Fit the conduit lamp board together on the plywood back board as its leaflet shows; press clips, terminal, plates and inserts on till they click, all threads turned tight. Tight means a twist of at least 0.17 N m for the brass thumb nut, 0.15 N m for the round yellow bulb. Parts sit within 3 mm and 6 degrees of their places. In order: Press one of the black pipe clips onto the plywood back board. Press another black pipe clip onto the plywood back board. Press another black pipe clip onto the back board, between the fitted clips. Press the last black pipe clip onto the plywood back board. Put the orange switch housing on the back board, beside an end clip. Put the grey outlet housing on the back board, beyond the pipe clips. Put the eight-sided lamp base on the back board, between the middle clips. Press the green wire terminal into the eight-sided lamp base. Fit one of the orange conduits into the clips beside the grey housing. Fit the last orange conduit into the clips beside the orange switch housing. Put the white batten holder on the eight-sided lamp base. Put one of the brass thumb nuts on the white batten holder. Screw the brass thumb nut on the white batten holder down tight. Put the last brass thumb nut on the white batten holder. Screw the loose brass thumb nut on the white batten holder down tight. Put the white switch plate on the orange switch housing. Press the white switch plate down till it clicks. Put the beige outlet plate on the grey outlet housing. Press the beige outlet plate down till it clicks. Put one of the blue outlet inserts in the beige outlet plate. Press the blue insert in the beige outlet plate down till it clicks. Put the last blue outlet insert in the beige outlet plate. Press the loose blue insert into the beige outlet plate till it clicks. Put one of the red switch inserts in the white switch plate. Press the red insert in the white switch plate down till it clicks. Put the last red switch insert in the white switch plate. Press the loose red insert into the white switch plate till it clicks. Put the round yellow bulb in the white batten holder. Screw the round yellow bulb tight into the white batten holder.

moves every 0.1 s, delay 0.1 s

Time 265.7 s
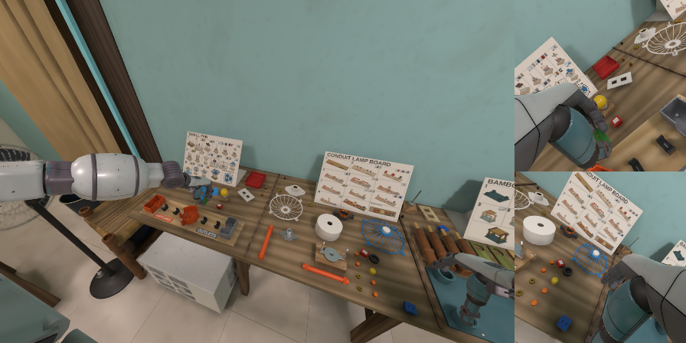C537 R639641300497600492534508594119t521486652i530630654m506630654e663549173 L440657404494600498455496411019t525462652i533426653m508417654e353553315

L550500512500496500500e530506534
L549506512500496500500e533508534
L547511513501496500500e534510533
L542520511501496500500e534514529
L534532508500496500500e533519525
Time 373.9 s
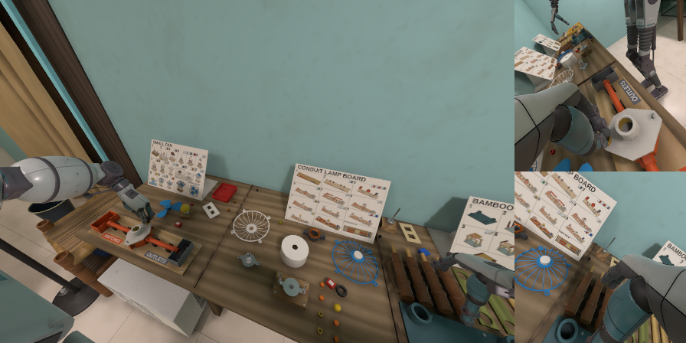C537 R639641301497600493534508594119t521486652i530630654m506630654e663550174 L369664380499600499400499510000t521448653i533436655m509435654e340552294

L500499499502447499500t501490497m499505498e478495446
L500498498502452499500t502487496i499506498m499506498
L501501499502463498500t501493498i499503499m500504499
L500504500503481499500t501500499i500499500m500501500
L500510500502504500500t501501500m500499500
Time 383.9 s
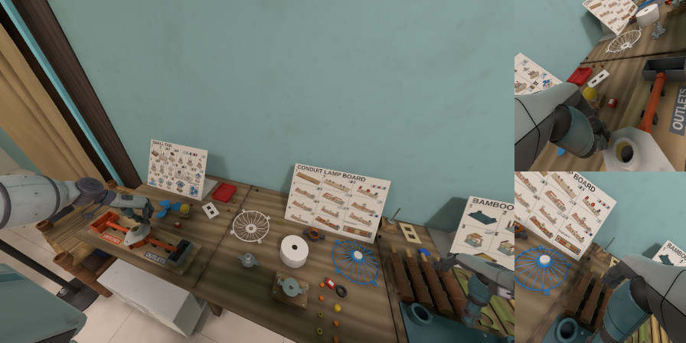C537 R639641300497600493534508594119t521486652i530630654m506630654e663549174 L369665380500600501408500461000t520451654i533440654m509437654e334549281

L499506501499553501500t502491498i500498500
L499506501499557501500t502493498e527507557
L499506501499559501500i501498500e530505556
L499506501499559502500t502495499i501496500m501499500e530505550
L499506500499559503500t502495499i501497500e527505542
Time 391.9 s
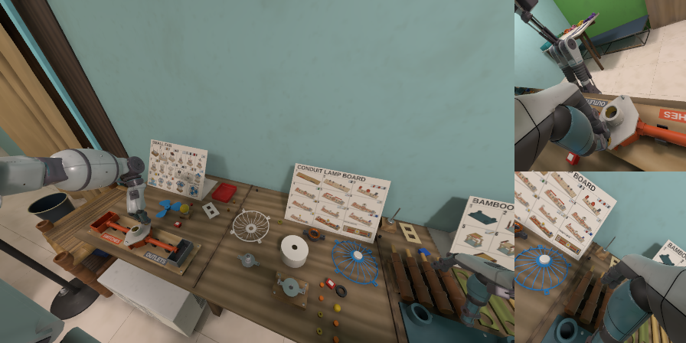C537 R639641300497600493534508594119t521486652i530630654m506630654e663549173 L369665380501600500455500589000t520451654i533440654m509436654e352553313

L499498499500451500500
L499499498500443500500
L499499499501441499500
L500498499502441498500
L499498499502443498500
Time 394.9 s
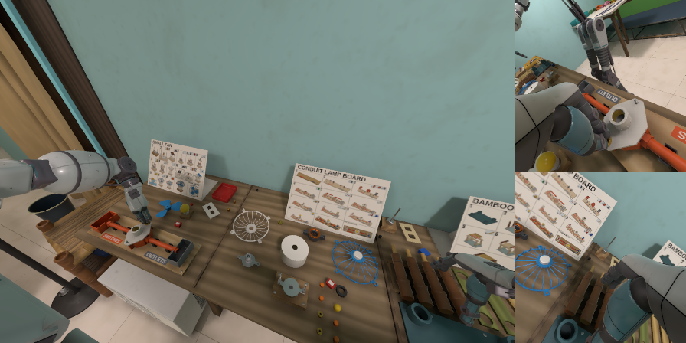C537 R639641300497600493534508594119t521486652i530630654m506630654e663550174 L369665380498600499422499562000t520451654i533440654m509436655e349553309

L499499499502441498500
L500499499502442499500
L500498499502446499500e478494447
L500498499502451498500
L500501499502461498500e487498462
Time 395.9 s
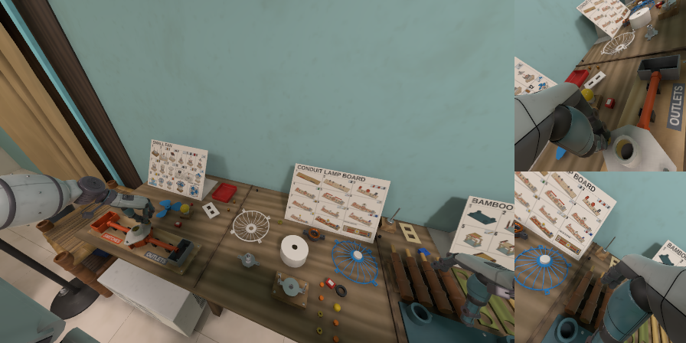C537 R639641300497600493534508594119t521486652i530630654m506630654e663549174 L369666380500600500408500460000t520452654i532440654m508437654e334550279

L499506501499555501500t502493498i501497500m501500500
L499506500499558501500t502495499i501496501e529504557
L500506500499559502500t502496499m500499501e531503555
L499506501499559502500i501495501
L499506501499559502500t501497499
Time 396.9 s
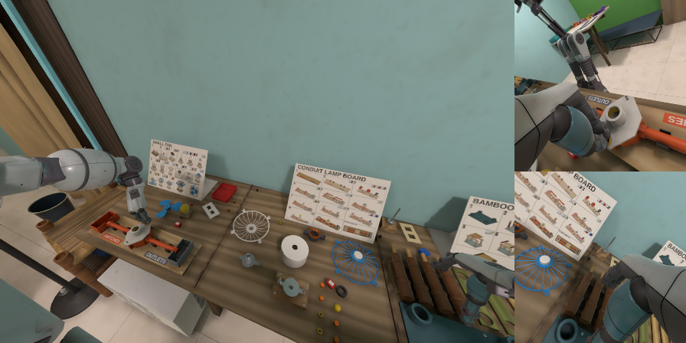C537 R639641300497600493534508594119t521486652i530630654m506630654e663550173 L369665380500600500440500580000t520451654i533440654m509436655e351553312

L499498499500442499500t502494499i501498500m500501499
L499498499501441498500i501497500
L499499499502441498500t501496499m501500500
L499499499502445499500t501498499i501496500
L500498499502451499500e480493451
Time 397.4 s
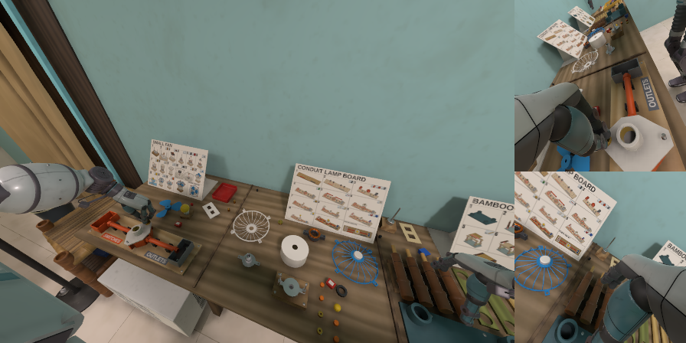C537 R639641300497600493534508594119t521486652i530630654m506630654e663550174 L369665380499600498403498475000t520451654i533440654m510436654e336550285

L501499499502458498500m499500500
L501504499502476498500t501497499i501496500
L500508500502497499500t501496499i501496500
L500508501501519500500i501497500
L499506501500537501500
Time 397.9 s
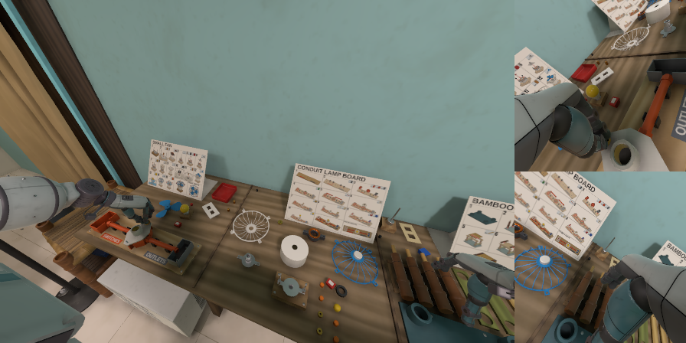C537 R639641300497600493534508594119t521486652i530630654m506630654e663549174 L369666380500600500417500445000t520451654i533440654m508437654e333549277

L499506501500547501500t502493498i500497500m500501500
L499506501499554501500t502491498i500498500
L499506501499558501500i500498499m500502499e528506557
L499506501499559501500t502493498i501498500m500501500
L499507501499559502500t502498499i501496500m500499500
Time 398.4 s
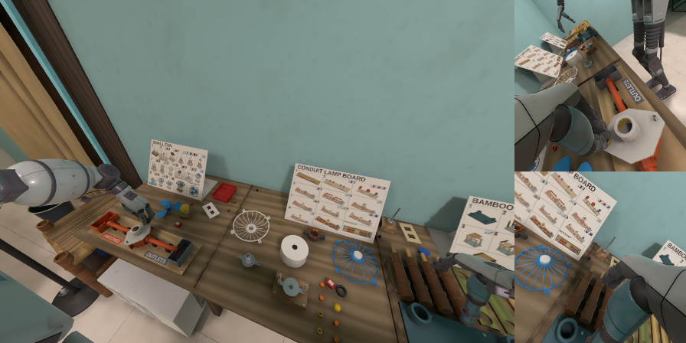C537 R639641301497600493534508594119t521486652i530630654m506630654e663550174 L369666381502600502411501546000t520449653i533438654m509436654e345553304

L499508501499559503500t503479493i498508497m499509496
L498504501499546502500t503483495i498508498m500508497
L498499501499522502500t503482494e508497511
L499497500499493501500t502488496i499506498m500505498
L499497500500464501500t501500500i500497500m500499500
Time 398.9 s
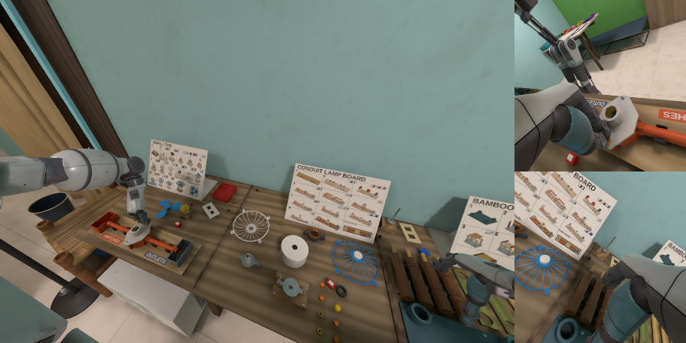C537 R639641300497600493534508594119t521486652i530630654m506630654e663550173 L369665380500600500454500589000t521448653i533439655m510437655e352553313

L499498499500447500500i500497500
L499498498500442499500
L499499499501441499500t501496499i500501500m499501499
L499499499501441499500t501495498i500502499m499502499
L499498499502444498500t501494498
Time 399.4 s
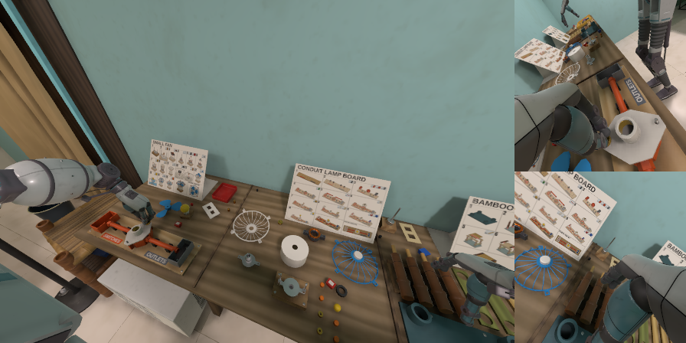C537 R639641300497600493534508594119t521486652i530630654m506630654e663549174 L369665380498600499400498509000t521449654i534436655m509436655e342552297

Re501501500 L499499499502450498500t501494498i499502499m500503499e480494449
L500499499502456499500
L502503500502472499500t500498500i500501500m500501500
L501509499502491499500t500499500i500501500
L500508500502515499500
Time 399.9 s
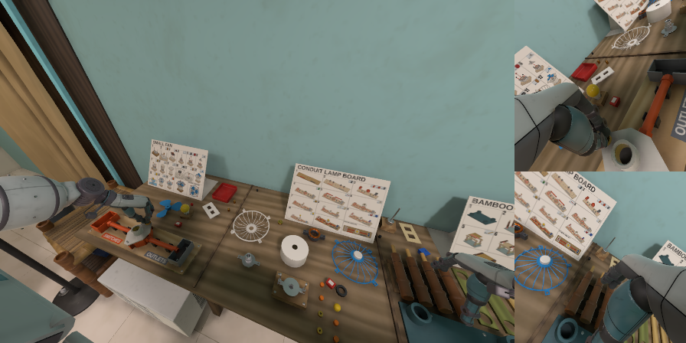C537 R639641301497600493534508594119t521486652i530630654m506630654e663550174 L369666381500600499420500440000t521449654i534437654m509436655e333549276

L499507500500535500500i500499500
L499507501499546501500m500500499
L499507501499553501500
L499507500499557501500
L499507500499559502500t501497499m500501500e529507553
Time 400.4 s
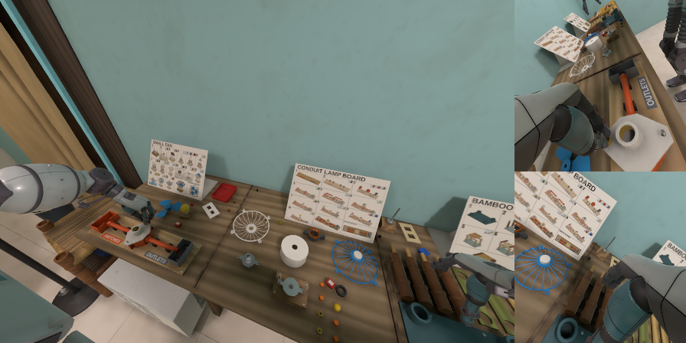C537 R639641300497600493534508594119t521486652i530630654m506630654e663550174 L369666380501600501402501521000t521449654i533437654m509436654e342552297

L499507501499559502500t501489496i499506499m500506498e531504551
L498507501499559502500t502482494i498509498m499509497e529501543
L498505501499550502500t503478492i498510497m499509496
L498500501499527502500t502482494i498507497m499507497
L499497500499499502500t502487496i499505498m499504498
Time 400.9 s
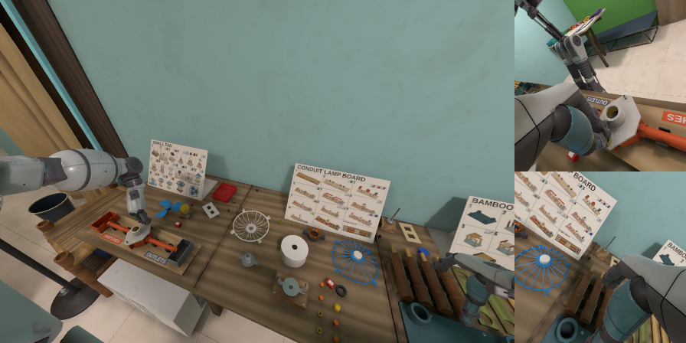C537 R639641300497600492534508594119t521486652i530630654m506630654e663550174 L369666380501600500454500589000t521449654i534440654m509438654e351553313

L499497499500470501500t501500499i500497500m500498500
L499498499500450500500t501500500i500497500m500498500
L499499498500443500500
L499499499501441499500t501493498i499502499m500502499
L499499499502441499500
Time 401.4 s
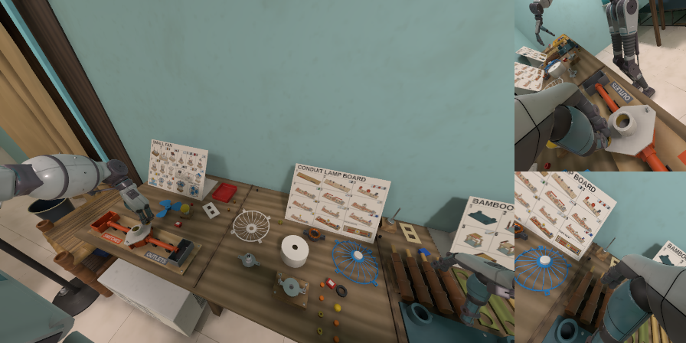C537 R639641300497600493534508594119t521486652i530630654m506630654e663550174 L369665380498600499407499536000t521449654i534436654m509436655e345553303

L499498499502443498500t501493498
Re501501500 L500498499502449498500t500496499i499501500m500502499e479495448
L500499498502454499500t500499500m500501500
L502502500502468498500i500501500
L500508499502487499500
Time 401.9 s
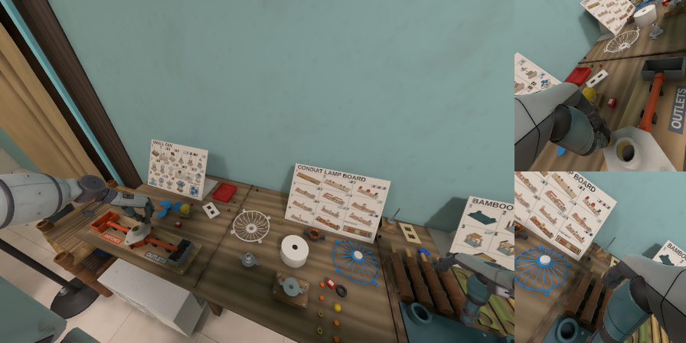C537 R639641300497600493534508594119t521486652i530630654m506630654e663550174 L369665380499600498417498444000t521449654i533436655m509436655e334550278

L500509500501511500500i500500499m500500499
L499507500500532500500t500498499i500499500
L499507500500544500500
L499507500500551501500t501491497i499506499m499505499
L499507500499557502500t502483494i498509497m499508497
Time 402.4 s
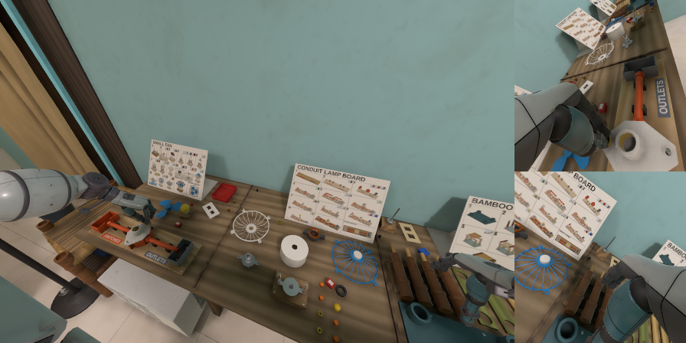C537 R639641301497600493534508594119t521486652i530630654m506630654e663550174 L369666381501600501400501495000t521449653i533437655m509436654e338551290

L499508499498559502500t501489496i499507498m499505498e530506556
L499508500498559502500t500498499i500499500m500499500e531505552
L499508502499560502500e530503546
L498506502499554502500t500495499i500500499e523505533
L497502501498532502500t500493498i500502499m500502499e512504516
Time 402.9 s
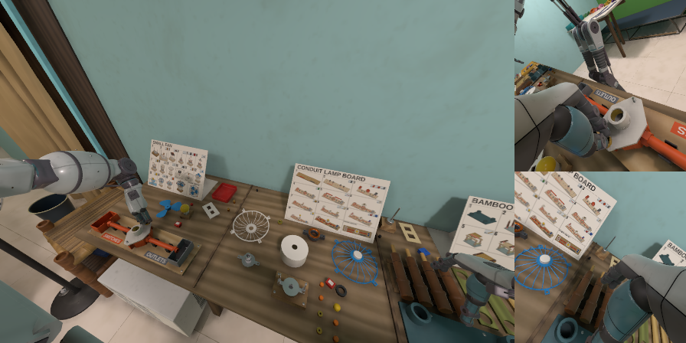C537 R639641300497600493534508594119t521486652i530630654m506630654e662550174 L369666381501600501447500585000t522449653i533436655m509436654e351553313

L497498500499511502500t500493498
L498497500
Li499503499
hold
Lt501493498
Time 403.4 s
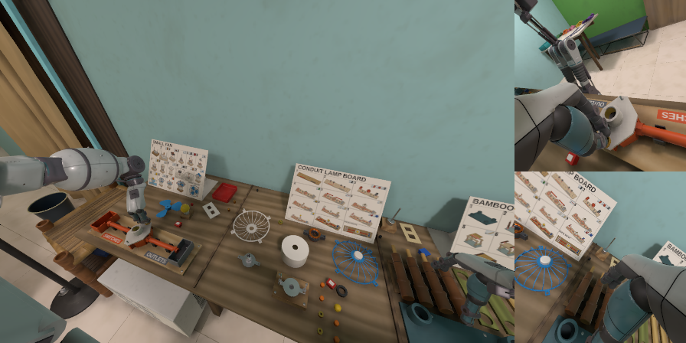C537 R639641300497600493534508594119t521486652i530630654m506630654e663549174 L369665380500600501456499590000t521448653i534436655m509436654e352553313

hold
Lt501492498m500503499
Lt501493498
L500500500500485500500
L501500499500461500500t500498499i499501499m500501499
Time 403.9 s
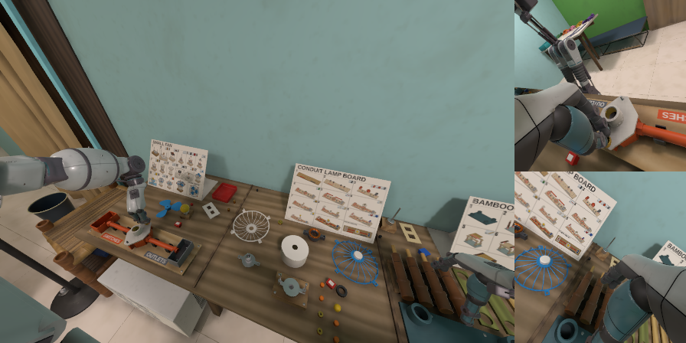C537 R639641300497600493534508594119t521486652i530630654m506630654e663550174 L369665380499600500448500585000t522447653i534436655m509436655e351553312

L499500499500446499500t500500499m500500499
L498500499501442498500i500501500m499500500
L498500499501441498500t500498499m499501500
L499499499501441499500t500496499i500502499
L500498499502445499500i499502499m500502499
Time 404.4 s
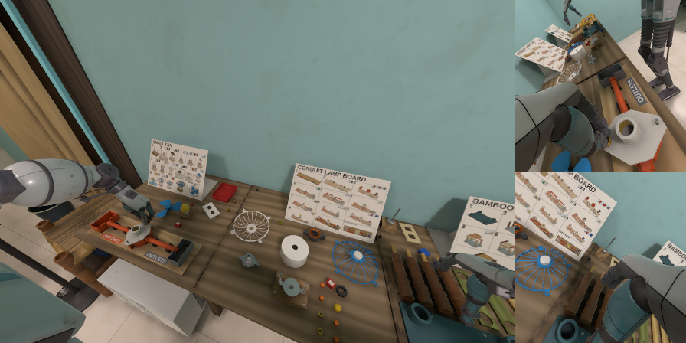C537 R639641300497600493534508594119t521486652i530630654m506630654e663549174 L369665380498600498400498496000t521448653i534436655m508436654e339551291

Re501501500 L501498499503450498500e481493450
L500500499502457498500
L500504500502474499500
L500509499502494500500
L500508500501517500500
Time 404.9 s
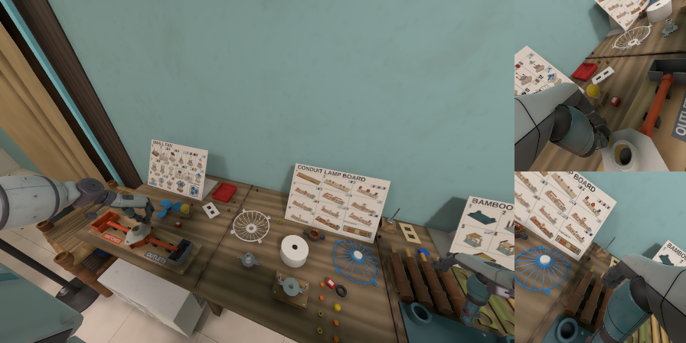C537 R639641301497600493534508594119t521486652i530630654m506630654e663550174 L369666380500600500419499441000t521448653i533437654m509436654e333549277

L499507500500536500500t501494498i500502499m500502499
L500507501499546500500t501493498i499506499m500504499
L499507501499553501500t500494498i500503499m500502499
L499508501499558501500i499502499
L499508500499559501500t500496499i500501499m500500499e530507555
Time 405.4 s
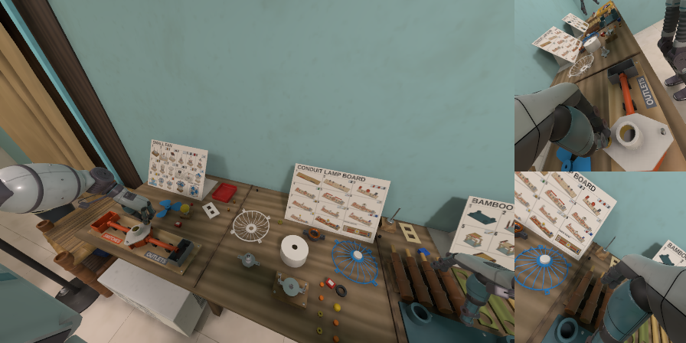C537 R639641300497600493534508594119t521486652i530630654m506630654e663550174 L369666381500600501401500512000t522448653i534437655m509437654e339551292

L498508500498559502500t500493498i499503499m500502499e531505550
L498508502499560502500t500491497i499504498m500504498e529504543
L500505502499548502500t500493498e520502529
L500500503498525502500t500493498i498506498
L500497502t500491497i498507498m499506498
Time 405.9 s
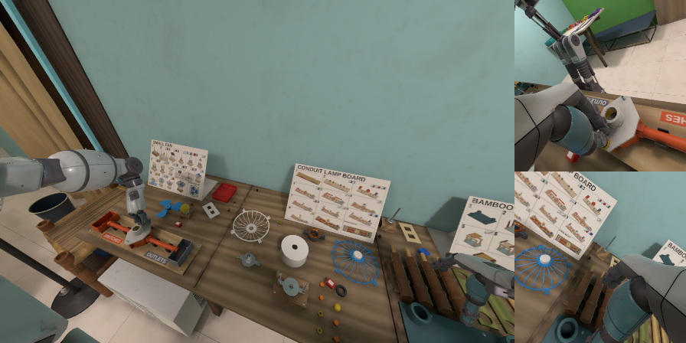C537 R639641300497600492534508594119t521486652i530630654m506630654e663550174 L369666380500600501455500589000t522446653i534435655m509436654e352553313

L500497501t500492497m499505498
Lt500495498i499504498m499503498
L500499499500500500500
Lt501491497i499505498m500504498
Lt501485495i498508497m500507497
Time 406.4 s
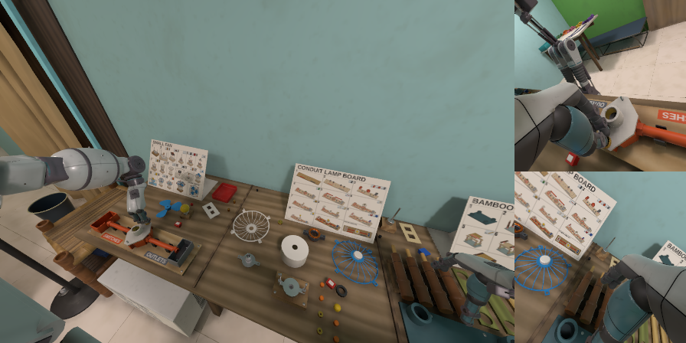C537 R639641300497600493534508594119t521486652i530630654m506630654e663550174 L369665380500600500456500590000t522447653i534435654m509436654e352553313

Lt501487495i498507497m500505497
Lt500500498i500498499m500496499
Lt500516500i501488501m499486501
Lt500521501i501489500m500486501
Li500485500m500485501
Lt500510501i500490500
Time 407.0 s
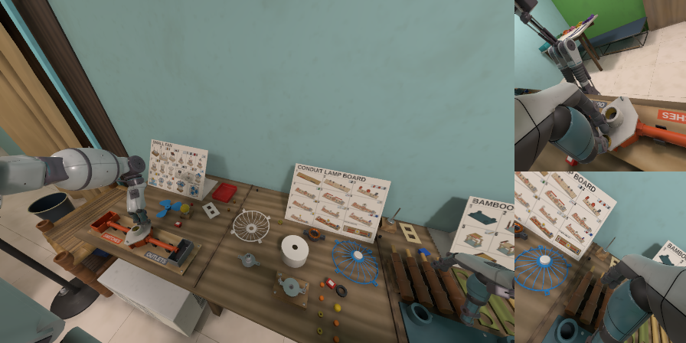C537 R639641300497600493534508594119t521486652i530630654m506630654e663550174 L369665380500600500456500590011t522458652i535427655m509425654e352553313

Lt499503500i499491500m500496500
Li499494501m500499500
L500501499500495500500i499495501
L500502499500484500500i500495501
L499503500500480500500
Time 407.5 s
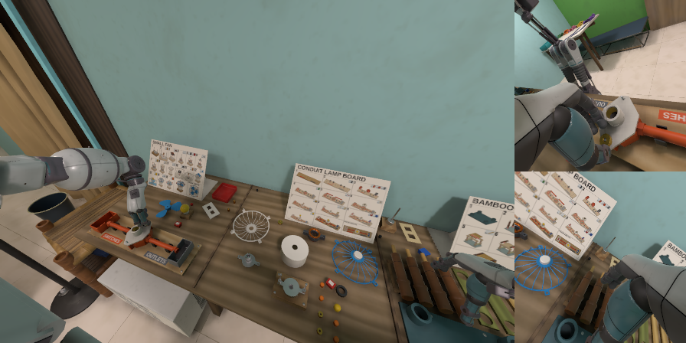C537 R639641300497600493534508594119t521486652i530630654m506630654e663550174 L369665380500600500451500587030t521467653i533416655m509417654e351553312

L499506500500488499500i501501500
L500507500i501503500
L501507501
L501504501i500502500
hold
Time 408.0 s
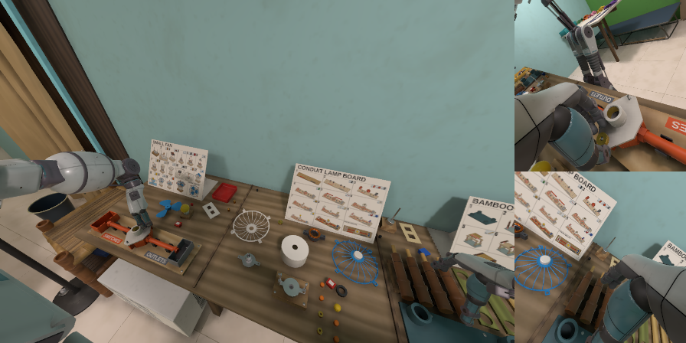C537 R639641300497600493534508594119t521486652i530630654m506630654e663550174 L369668380500600500438501578029t521467653i534416655m509417654e351554312

hold
hold
hold
L499501500500475500500
L499500500500450500500e479495469
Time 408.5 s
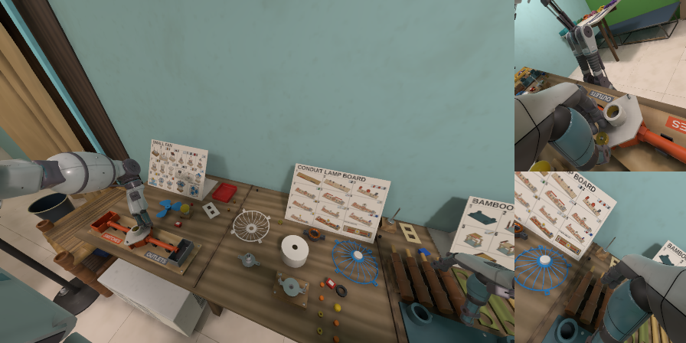C537 R639641300497600493534508594119t521486652i530630654m506630654e663550174 L369668380500600500435500576029t521467653i534417655m509417654e350555310

L498499498501442500500
L500499498501441499500
L499500498501440498500
L500500499502445498500
L501500500502466499500
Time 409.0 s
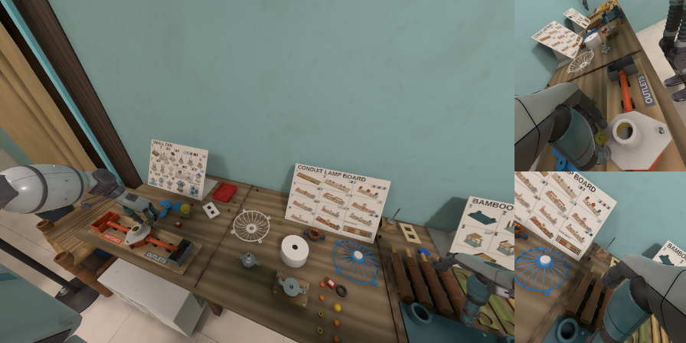C537 R639641301497600493534508594119t521486652i530630654m506630654e663550174 L369669380499600498403499477029t521467653i534417655m509417654e337551286

L501500500502488499500
hold
hold
hold
L500500499
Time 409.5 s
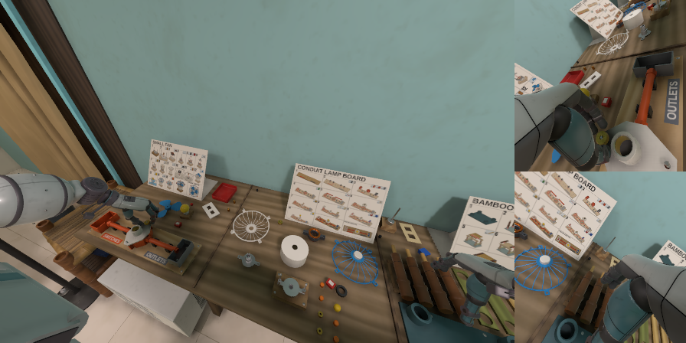C537 R639641300497600493534508594119t521486652i530630654m506630654e663550174 L369669380500600500409500458029t521467653i534417655m509417654e335550282

hold
hold
Lt500498500i500504500m500503500
Lt500496500i500506500m500505500
Li500506500m500505500
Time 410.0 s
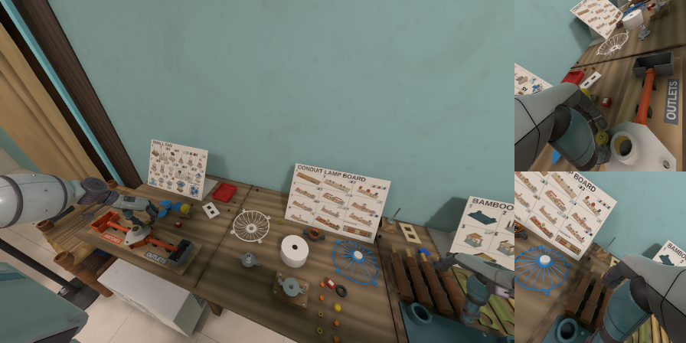C537 R639641300497600493534508594119t521486652i530630654m506630654e663550174 L369669380500600500409500458028t521467653i534418655m509418654e335550282

Lt500496500i500506500m500505500
Lt500497500i500506500m500505500
Lt500497500i500501499m500505500
Lt500496499i499504499m500502499
Lt501486496i498508497m499506497
Lt502481494i498511497m499508496
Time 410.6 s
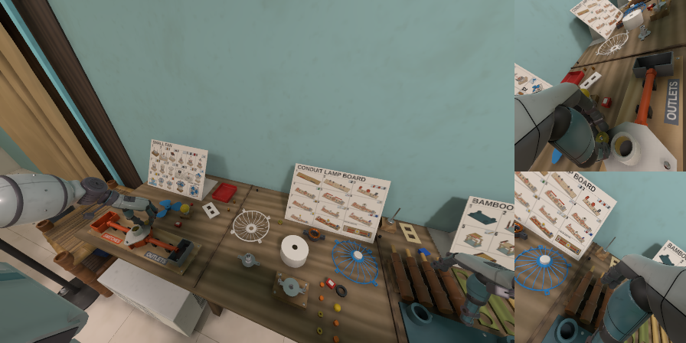C537 R639641300497600493534508594119t521486652i530630654m506630654e663550174 L369669380500600500409500458016t521462653i534425655m509425654e335550282

hold
L500501500500509500500t502482494i498512496m500509496
L500501500500527500500
L499501501500540501500t502482494
L499501501499544501500t500479493i498513495m499511495
L499502500499545501500t498477492i497515494e522505543
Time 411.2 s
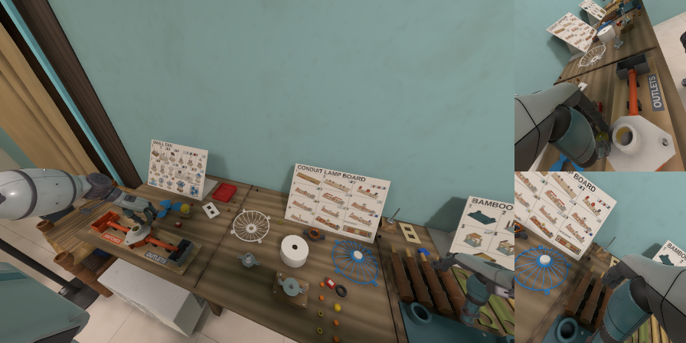C537 R639641300497600493534508594119t521486652i530630654m506630654e663550174 L369669380500600501400500500013t526460652i534425655m509427654e340552295

L499502499499545501500t496476491i497517494m500510495
L498502499499545502500i497518494m501508496
L498502498499545502500t495477492
L497502498498535502500t492478492i496520493
L497502497498517502500
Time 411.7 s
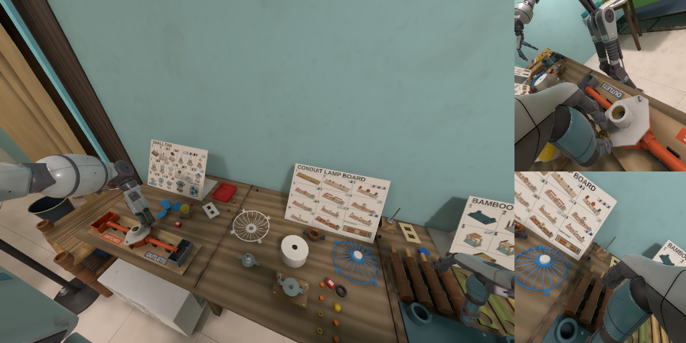C537 R639641300497600492534508594119t521486652i530630654m506630654e663550174 L369668381501600501431500573010t527457652i535423656m508431653e351555311

L497503497499505501500m500504498
hold
hold
Lt498489497i498511497m500502499
Lt501500500i501500500m501500500
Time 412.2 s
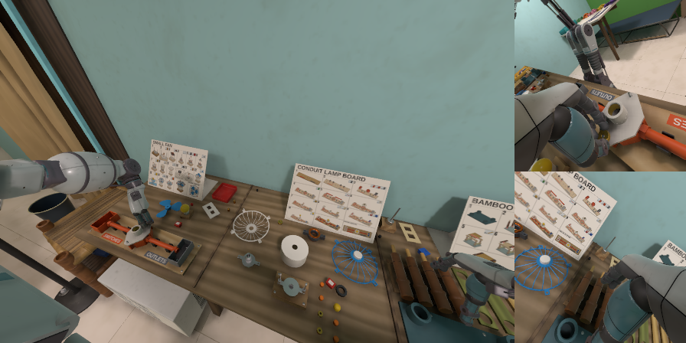C537 R639641301497600493534508594119t521486652i530630654m506630654e663550174 L369668381500600501438500578009t523457651i535423656m508431653e351555313

Lt501501500i500499500m500499500
hold
Lt500500499i499499500m500498500
Lt500501500i500499500m501497501
Lt500504500i500494500m501492501
Lt498508501i499493499m501485502
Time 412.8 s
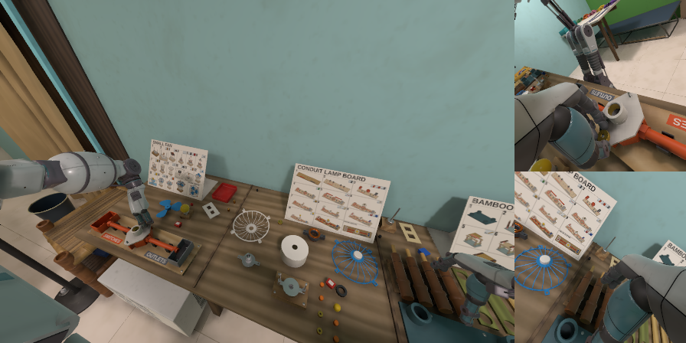C537 R639641300497600493534508594119t521486652i530630654m506630654e663550174 L369668381501600500438500578014t524460652i535421656m508431652e352555313

Lt498509501m502482502
Lt498505501i499495499m502486501
L499500499500487500500t499501501m500498501e495496493
L500499499500463500500t499498501i499498500m499503501
L500498499501446500500i500500501m499505500
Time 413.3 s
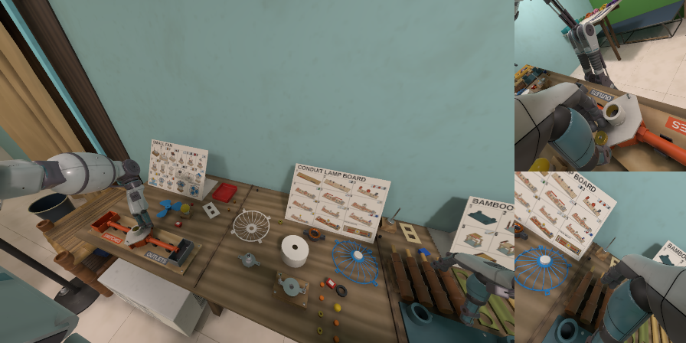C537 R639641300497600493534508594119t521486652i530630654m506630654e663550174 L369669380500600500432500574035t522468653i534415654m510412654e351554312

L499498498501441500500t500499500i500503501
L499498498501441499500
L500499499502440498500i500503500
L501500500502453498500
L501500500502478499500
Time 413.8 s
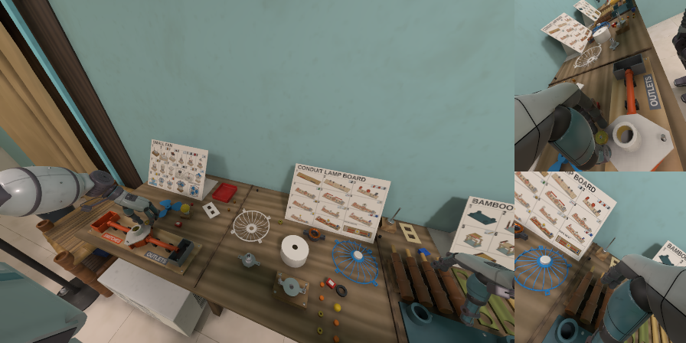C537 R639641301497600493534508594119t521486652i530630654m506630654e663550174 L369669380499600498403498476029t521467653i533417655m509417654e338551288

L501501500502494499500
hold
hold
hold
hold
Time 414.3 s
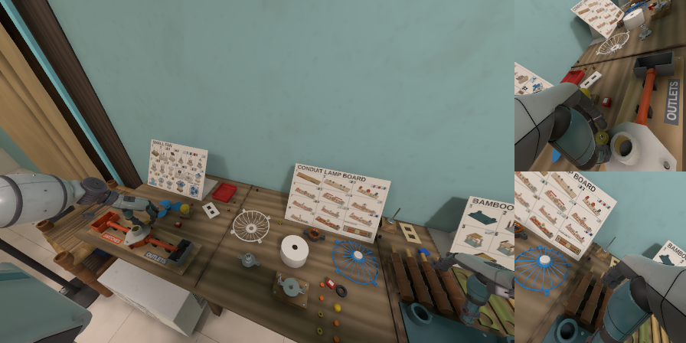C537 R639641300497600493534508594119t521486652i530630654m506630654e663550174 L369669380500600500410500457029t522466653i533418655m509417654e335550282

Lt500497500i500504500m500503500
Lt500496500i500506500m500504500
Lt500495500i500506500m500504500
Lt500495500i500506500m500504500
Lt500496500i500501500m500504500
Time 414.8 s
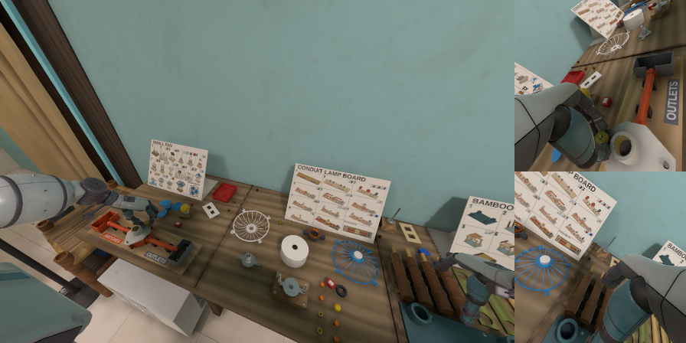C537 R639641300497600493534508594119t521486652i530630654m506630654e663550174 L369669380500600500410500457021t522463653i533423655m509421654e335550282

Lt499500500m500504500
Lm500501500
Lt501489497i499508498m500504498
Lt502479494i499512497m500507497
Lt502476492i498513496m500509496
L500501501500510500500t502476492i498513496m499510496
L500501501500528500500
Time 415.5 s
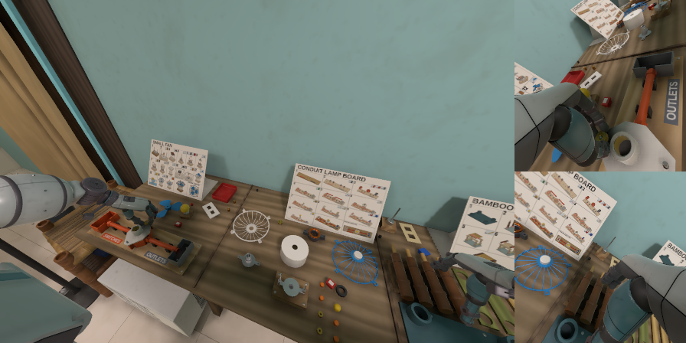C537 R639641300497600493534508594119t521486652i530630654m506630654e663550174 L369669380500600500409500459014t522459653i534426655m509424654e336550284

L500501501500540501500t502475491i497515495m499511495
L500502501499544501500t501475491i497516494m500511495e519506541
L499502500499545501500
L498502500499547501500t497475491m501508497
L499502500498546501500
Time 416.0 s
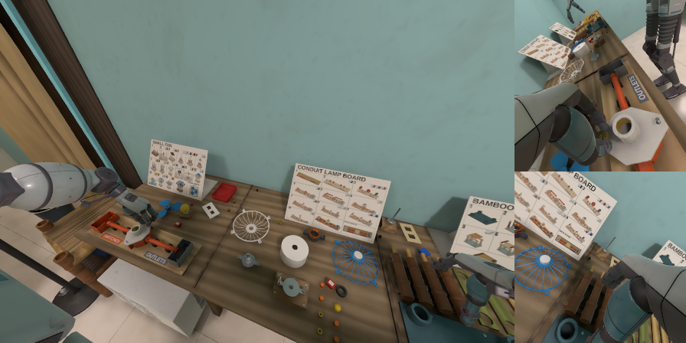C537 R639641300497600492534508594119t521486652i530630654m506630654e663549174 L369668380501600502405500532010t529457652i535425655m507427653e345553302

L498502499498546502500t490477491i496518493e523503534
L498502498499536502500
L497503498499517502500t485479492i496520493m501504497
L497503497499505501500
Lt486480492
